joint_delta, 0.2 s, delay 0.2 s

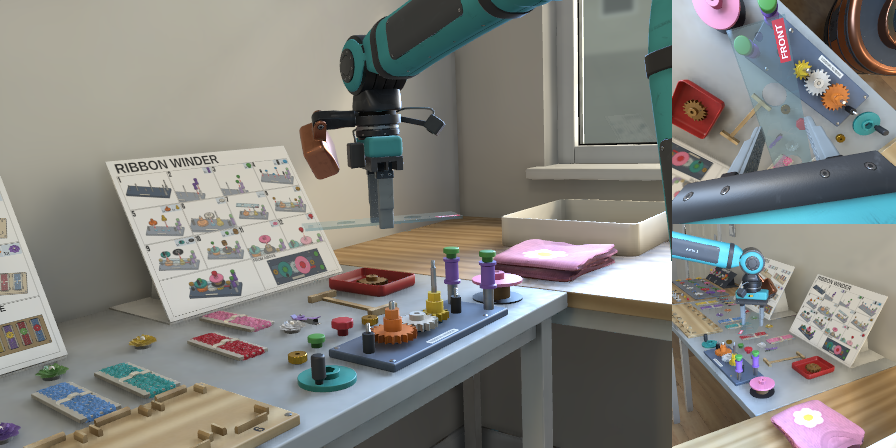R joints 20 3 98 0 78 -75, 646 -219 165, 1 0 -100, -82 58 -1, 55. Camera -60 538 311, 72 -68 -15, -69 -72 -6

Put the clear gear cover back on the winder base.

R501425603498476122490
